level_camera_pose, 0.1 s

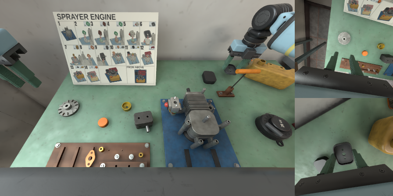R 412 347 432, 0 100 1, 98 0 -19, 52. L -319 209 201, 0 100 0, 100 0 0, 36. Base. Head 0 54. Camera 397, 0 81 58, 100 0 0
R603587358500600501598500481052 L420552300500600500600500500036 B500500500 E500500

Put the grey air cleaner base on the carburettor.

R602576351500600500598500481042
